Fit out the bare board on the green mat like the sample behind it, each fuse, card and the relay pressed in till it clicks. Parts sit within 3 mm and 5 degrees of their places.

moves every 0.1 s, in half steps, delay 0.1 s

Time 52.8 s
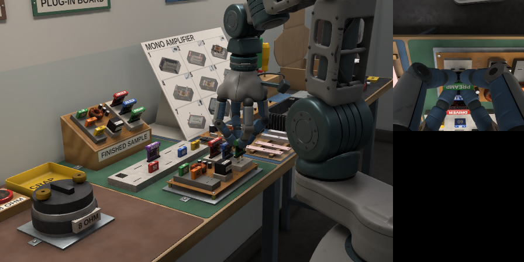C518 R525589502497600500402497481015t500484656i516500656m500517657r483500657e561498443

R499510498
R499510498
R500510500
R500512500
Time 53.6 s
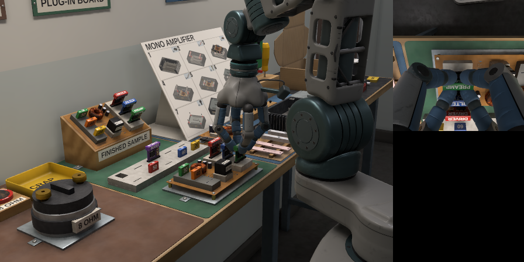C518 R525593501497600500402497481014t500484656i516500656m500517656r483500657e560498445

R500522500t500530479
hold
R500516500
R500512500
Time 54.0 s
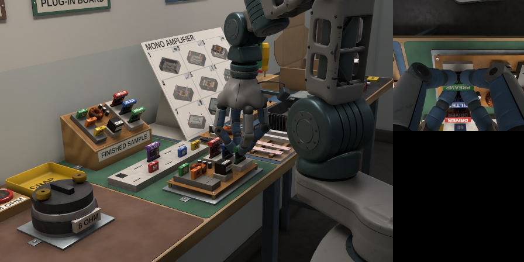C518 R525593501496600501402497481014t500484656i516500656m500517656r483500657e560498445

R500508500
R500502500
R500498500
R500496500
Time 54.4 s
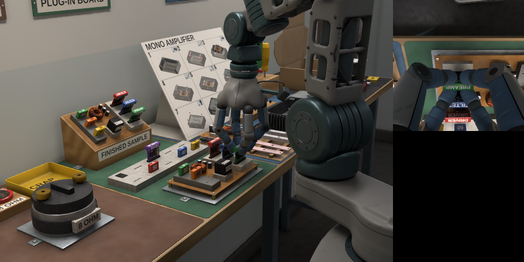C518 R525592501497600500402497481014t500484656i516500656m500517656r483500657e560498444

hold
hold
R500500500
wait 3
Rt500519488i470500480m500470480r531500480
Rt500503498i494500497m500495497r506500497
Rt500498500i502500500m500502500r498500500
Rt500497500i503500500m500503500r496500500
Rt500497500i503500500m500503500
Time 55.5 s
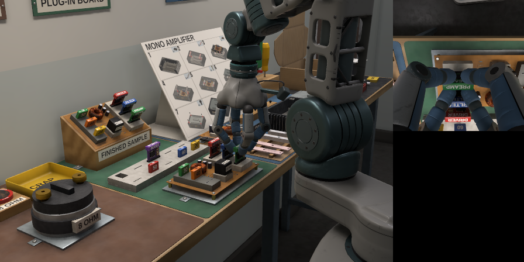C518 R525592501497600500402497481021t500481656i519500657m500520657r480500657e560498444

hold
hold
Ri501500499r499500499
R500494500
R500478500
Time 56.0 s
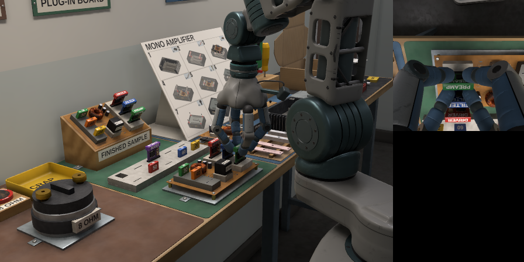C518 R525592501497600500402497481024t500479656i521500656m500522657r478500657e560498444

R495466507
R481464527r499500501
R463474548499500498500t500499501i502500501m500501500
R449486565t500498501m500502500r498500501
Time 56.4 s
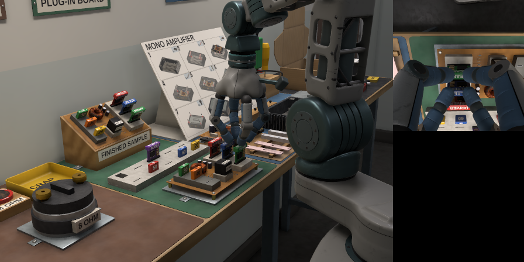C518 R522586505497600500402497481025t500479656i522500656m500522657r477500657e558498448

R441496575t500498501i502500501
R439504580502500499500t500498501
R440514577
R443530571502500499500t500499500
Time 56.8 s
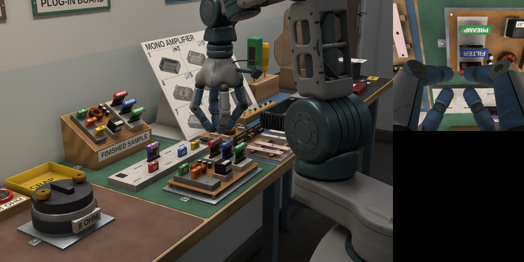C518 R510585521498600499402498481029t500476658i523500657m500524657r476500657e546502465

R455542559i501500501
R474546535502500499500
R490538515
R497520504
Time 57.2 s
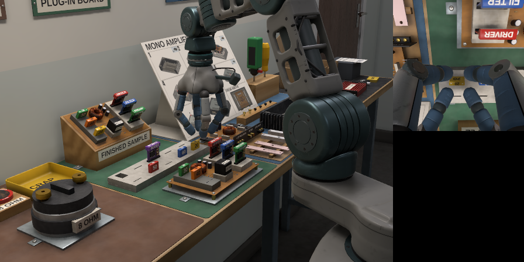C518 R502594532500600499402500481029t500476657i524500658m500524657r476500657e539507474

hold
hold
hold
R489510509
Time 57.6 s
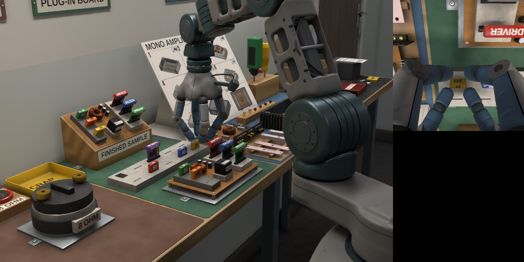C518 R502595532499600500402499481029t500476657i525500658m500524657r476500657e539507474

R478518514
R479524512
R491524505
R498518501
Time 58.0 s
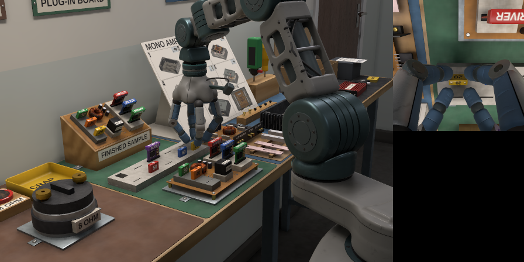C518 R499599534500600500402500481029t500476657i525500658m500524657r476500657e536510478

R500510500
R500504500
hold
hold
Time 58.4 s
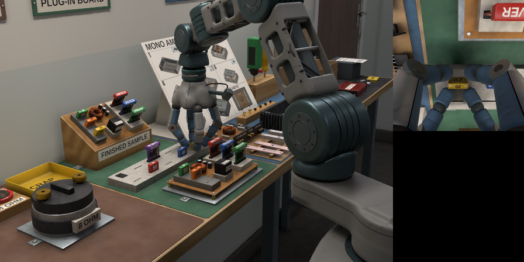C518 R499601534499600500402499481029t500476657i525500658m500524657r476500657e536510478

R500500500t500505500i494500499m500491500r510500500
hold
Rt500505500i494500500m500496500r505500500
Rt500505500i496500500m500496500r503500500
Rt500506497i491500496m500491496r510500495
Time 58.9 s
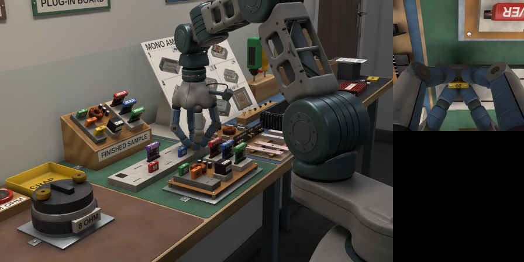C518 R499601534499600500402499481018t500481658i519500658m500518658r483500658e536510478

Rt500518489i473500483m500471482r529500481
Rt500527480i459500467m500458465r542500465
Rt500529479i458500463m500457462r543500461
R500490500t500527481i459500465r542500463
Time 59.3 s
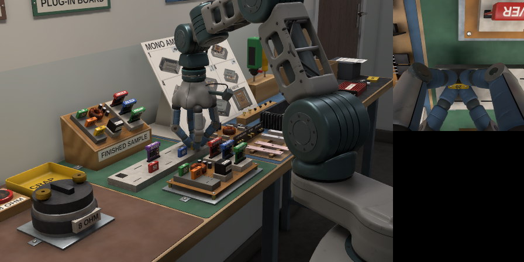C518 R498601534499600500402499481009t500485655i515500655m500513656r487500656e536510478

R500472500m500459463
R502454492
R504440479
R507440455
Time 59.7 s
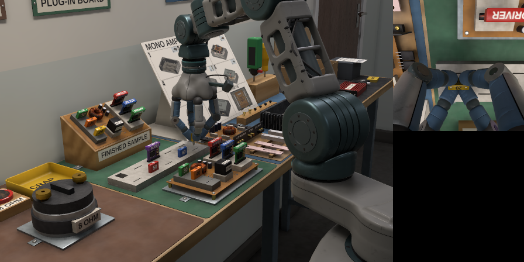C518 R499592533499600500402499481009t500485655i515500655m500513656r487500656e538508475

R510450428
R513466408
R515478400
R516488397
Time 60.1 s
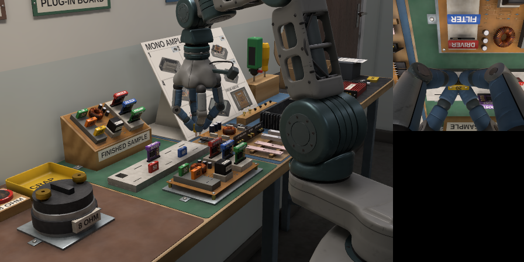C518 R501584515499600501402499481009t500485655i515500655m500513656r487500656e544501459

R515496395
R515502395498500501500
R516506397
R515514400
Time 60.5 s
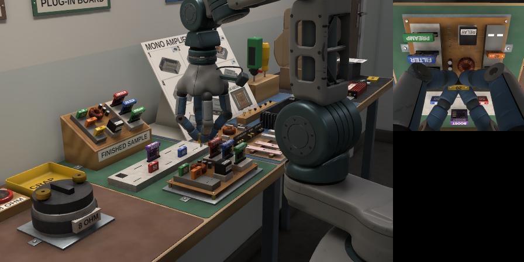C518 R504584493498600501402498481009t500485655i515500655m500513656r487500656e553498442

R514524403
R511534422
R506540453
R502534478t500526483i460501466m499459463r542501463
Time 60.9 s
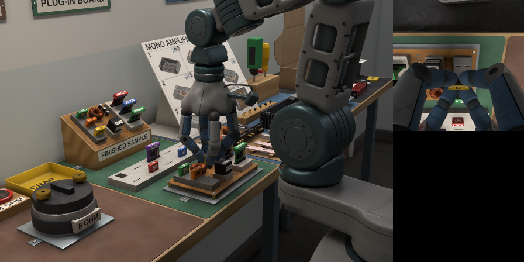C518 R506592476498600501402499481009t500485655i515500655m500513656r487500656e559499433

R501516493
hold
hold
hold
R501502502
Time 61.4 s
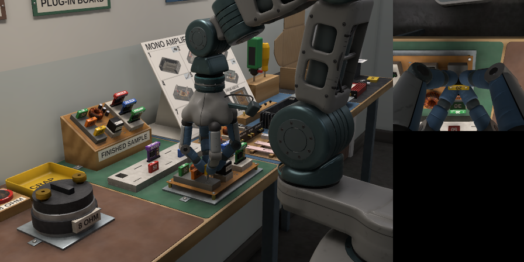C518 R506593475498600500402499481009t500485655i515500655m500513656r487500656e559499433

R501504502
R501508502i460501466m499458463r542501463
R500510500i460501466m499458463r542501463
R500510500t500525483i460501466m499458463r542501463
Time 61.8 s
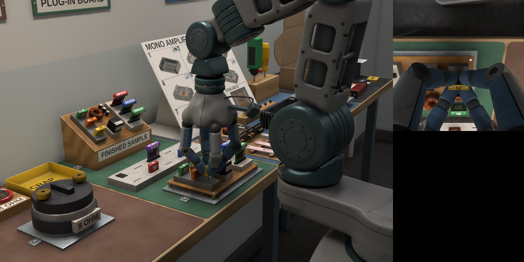C518 R507595476498600500402499481009t500485655i515500655m500513656r487500656e558499434

R500510500i460501466m499458463r542501463
R500510500i460501465m499458462r542501462
R502512499i460501465m499458462r542501462
R502512499i460501466m499458462r542501463
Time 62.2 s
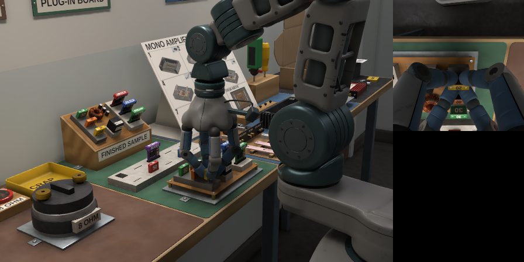C518 R506596476498600500402498481009t500485655i515500655m500513656r487500656e557499434

R502514499i460501466m499458462r542501463
R502514499i460501466m499458462r542501463
R502518499i460501466m499458462r542501463
R502522499i460501466m498458462r542501463
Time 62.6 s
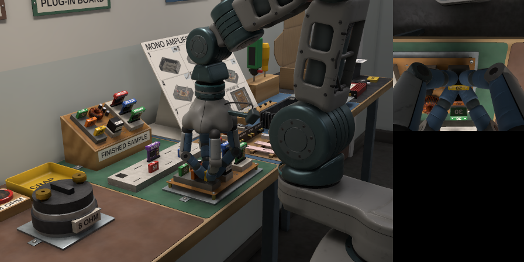C518 R506597476498600500402498481009t500485655i515500655m500513656r487500656e557499435

R502522499t500527481m500459463
hold
R502512499
R502508499
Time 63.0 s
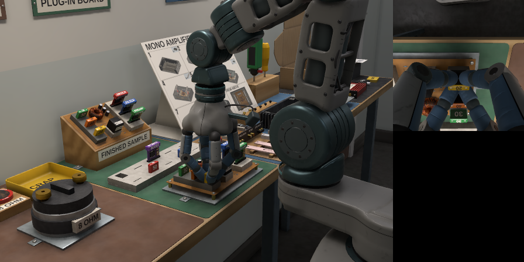C518 R506598476498600501402498481009t500485654i515500655m500513655r487500655e556499435

R502504499
R502500499
R502496499
R502494499
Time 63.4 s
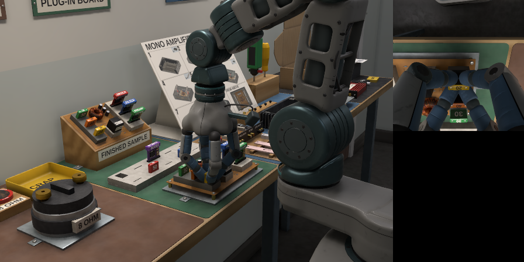C518 R506598476498600500402498481009t500485654i515500655m500513656r487500656e557499435

hold
hold
R502500499
hold
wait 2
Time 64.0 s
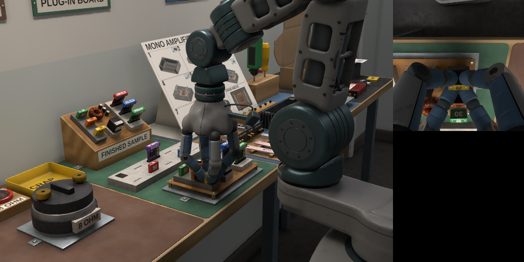C518 R506598476498600500402498481009t500485654i515500655m500513656r487500656e557499435

R500500500500500500500
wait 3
Rt500520488i469500478m500468477r532500477
Rt500506497i490500495m500490495r510500495
Rt500499500i501500500m500501500r499500500
Rt500497500i503500500m500503500r497500500
Rt500496500i504500500m500504500r496500500
Rm500502499r498500499
Ri501500499
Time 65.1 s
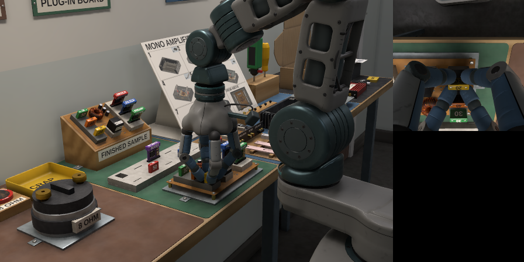C518 R506598476498600500402498481019t500480655i520500656m500518656r482500656e556499435

hold
R500494500
R500478500
R500458500t500493501i507500501m500509501r491500501
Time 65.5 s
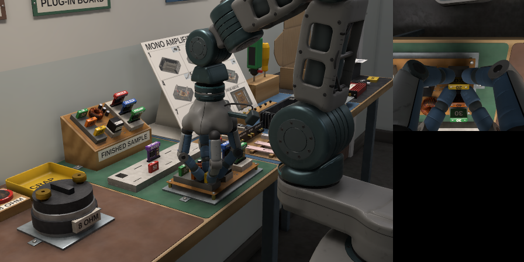C518 R506596476498600500402498481020t500480655i520500655m500518656r482500656e557499434

R500446500t500491501i508500501m500510501r490500501
R500444500t500491502i509500502m500511501r489500501
R498444501503500505500t500491502i510500502m500511501r489500501
R497446504508500509500t500492501i510500501m500509501r491500501
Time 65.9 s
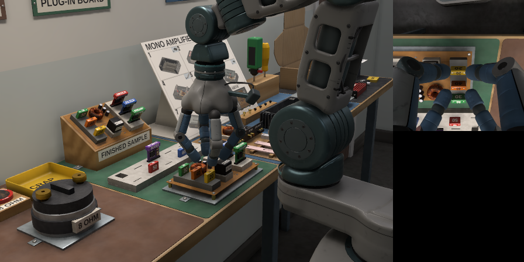C518 R506584476497600501402497481043t500469657i530500657m500530657r470500657e562500430

R497448504510500510500t500490500i511500500m500510500r490500500
R496452505508500509500t500494500i507500500m500506500
R492456507508500509500t500491500i510500500m500510500r490500500
R492460507509500511500m500507500
